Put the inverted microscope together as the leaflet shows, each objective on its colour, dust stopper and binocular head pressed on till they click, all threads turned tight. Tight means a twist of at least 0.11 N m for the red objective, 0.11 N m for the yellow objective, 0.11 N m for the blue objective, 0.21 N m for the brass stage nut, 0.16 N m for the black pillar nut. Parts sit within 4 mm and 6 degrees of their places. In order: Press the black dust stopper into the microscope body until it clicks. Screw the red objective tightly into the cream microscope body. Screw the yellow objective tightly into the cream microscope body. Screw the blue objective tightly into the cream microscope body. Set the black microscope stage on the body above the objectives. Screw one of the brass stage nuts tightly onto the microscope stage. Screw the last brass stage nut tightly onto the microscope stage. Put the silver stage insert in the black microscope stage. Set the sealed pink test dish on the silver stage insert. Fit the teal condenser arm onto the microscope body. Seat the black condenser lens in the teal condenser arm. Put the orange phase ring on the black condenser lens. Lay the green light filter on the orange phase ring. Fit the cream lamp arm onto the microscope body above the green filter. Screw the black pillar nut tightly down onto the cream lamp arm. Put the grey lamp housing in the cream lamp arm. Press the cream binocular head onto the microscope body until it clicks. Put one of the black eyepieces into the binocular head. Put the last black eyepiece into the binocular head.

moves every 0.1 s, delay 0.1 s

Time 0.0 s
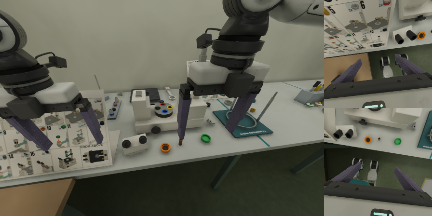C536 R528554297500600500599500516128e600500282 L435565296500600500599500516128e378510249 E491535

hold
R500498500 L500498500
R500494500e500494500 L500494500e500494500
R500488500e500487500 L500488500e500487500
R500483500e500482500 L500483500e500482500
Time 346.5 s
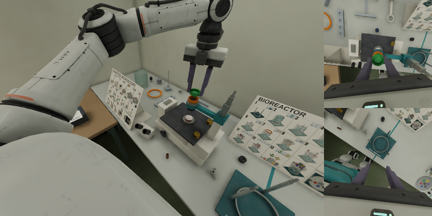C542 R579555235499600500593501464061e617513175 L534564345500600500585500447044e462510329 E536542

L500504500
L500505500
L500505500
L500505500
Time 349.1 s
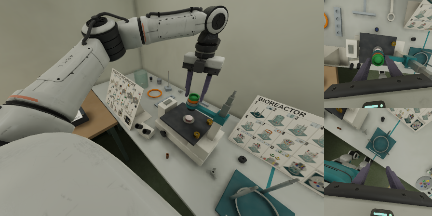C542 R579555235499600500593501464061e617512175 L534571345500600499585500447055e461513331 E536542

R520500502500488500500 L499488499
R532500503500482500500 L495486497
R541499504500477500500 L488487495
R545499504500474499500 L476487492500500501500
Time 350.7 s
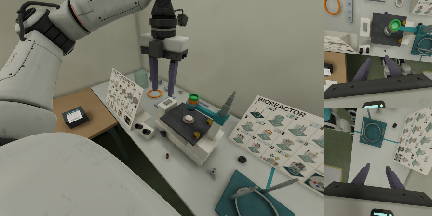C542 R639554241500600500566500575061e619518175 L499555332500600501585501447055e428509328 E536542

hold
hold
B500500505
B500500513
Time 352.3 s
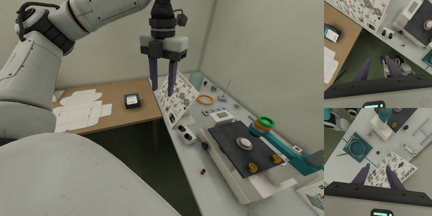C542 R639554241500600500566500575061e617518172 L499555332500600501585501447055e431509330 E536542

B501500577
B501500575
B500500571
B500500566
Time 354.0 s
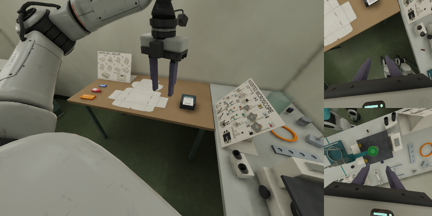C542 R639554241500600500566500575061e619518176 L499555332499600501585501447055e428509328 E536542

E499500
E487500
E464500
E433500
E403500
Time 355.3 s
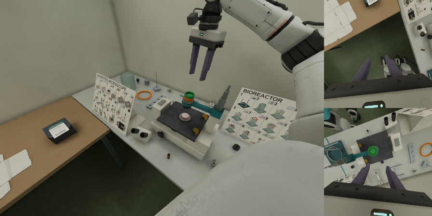C542 R530554364500600500450500587061e585518324 L398555262499600500578501563055e379509193 E465542

hold
hold
hold
hold
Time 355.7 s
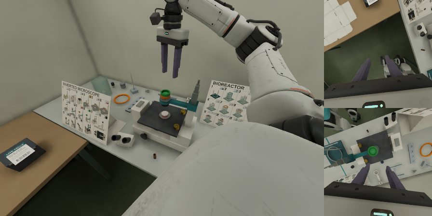C542 R507554368500600500436500577061e568518337 L394555245499600500567501575055e386509174 E456542

hold
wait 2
R505507506501498499500
R510516512502497498500
R516526519504495498500
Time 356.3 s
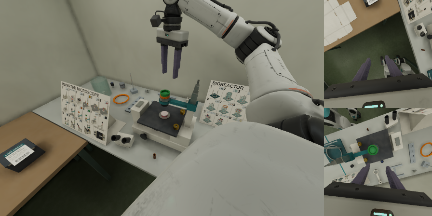C542 R508556369501600501435500576061e568518337 L394555245499600500567501575055e386509174 E456542

R520532524505493497500
R522535526505493497500
R522535526505493497500
R523535527505492496500
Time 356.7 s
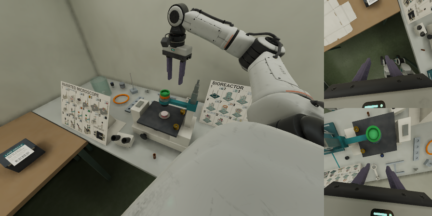C542 R517571380505600508428498569061e574524336 L394555245499600500567501575055e386509173 E456542

R523536527506492496500
R522536527506492497500
R522535527506492497500
R522535527506493496500
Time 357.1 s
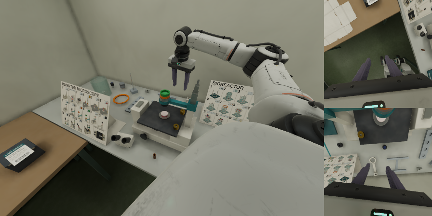C542 R527587392509598517419497559061e579530334 L394555245499600500567501575055e386509173 E456542

R522535527506493496500e506506497
R522535527506492497500e505505498
R522535527506492497500
R522535527505493497500
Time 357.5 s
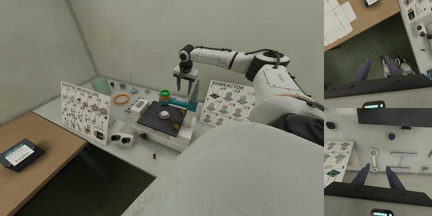C542 R538605406512595527412498547061e582534333 L394555245499600500567501575055e386509174 E456542

R522535527505493497500
R521535527506492497500
R521535526506492497500
R517533522505494497500
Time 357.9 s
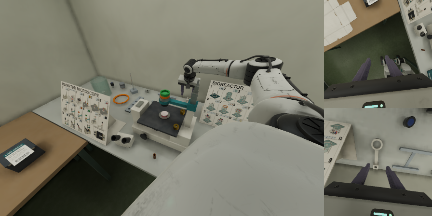C542 R547619416513593535408499538061e581537333 L394555245499600500567501575055e386509173 E456542

R512530517504495498500
R507524510503497499500
R503518504
R501510502
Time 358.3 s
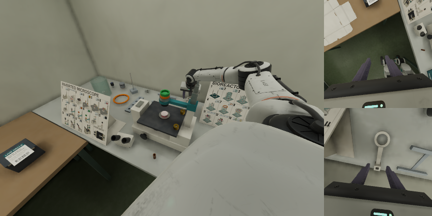C542 R552631422514591540405500532061e578541335 L394555245499600500567501575055e386509173 E456542

hold
hold
hold
hold
R499510499
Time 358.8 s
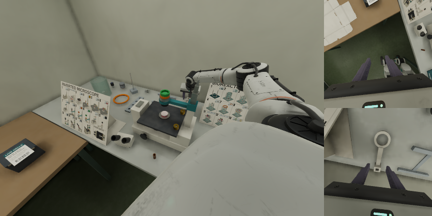C542 R552633423514591540405500532061e577542335 L394555245499600500567501575055e386509174 E456542

R498520499500500500495e490505505
R498526499e487508506
R499526500500500500474e488511504
R501522499e490509503
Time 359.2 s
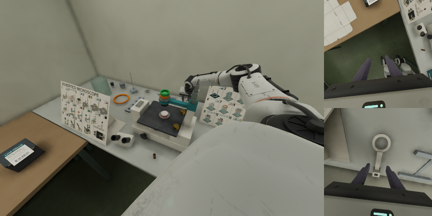C542 R552641422514591540405500532051e573544336 L394555245499600499567501575055e386509174 E456542

R500515500
R500508500
hold
hold
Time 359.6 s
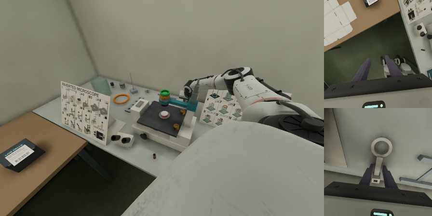C542 R552648422514591540405500532035e570547337 L394555245499600500567501575055e386509174 E456542

R500499500500500500465
hold
hold
hold
hold
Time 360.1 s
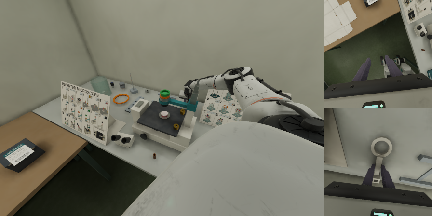C542 R552647422514591540405500532019e570547337 L394555245499600500567501575055e386509174 E456542

hold
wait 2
R500493500
R499484500
R497476496499501501500
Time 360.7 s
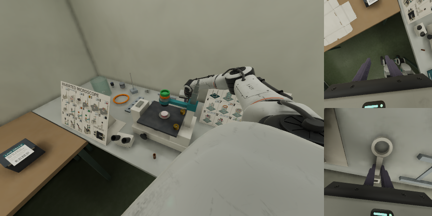C542 R552645422514591540405500532019e571546337 L394555245499600499567501575055e386509173 E456542

R493470490497502501500
R489463484495504502500
R485458480494505503500
R484456478493506504500
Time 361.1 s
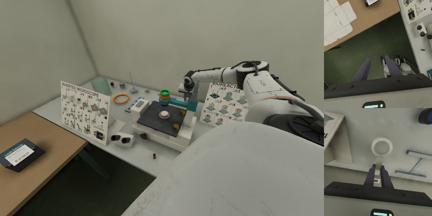C542 R548631417513593535407499537019e576541335 L394555245499600499567501575055e386509173 E456542

R484455477493506504500
R483455477493506503500
R483455477493506503500
R483455477493506504500
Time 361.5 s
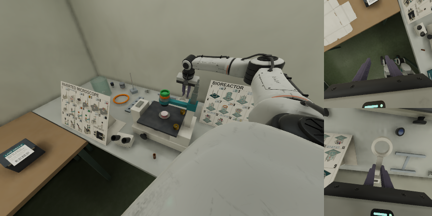C542 R540608406510597523411498546019e581535333 L394555245499600499567501575055e386509174 E456542

R483455477493506504500e499487499
R483455478493506503500
R483455478493506503500
R483455477493506503500
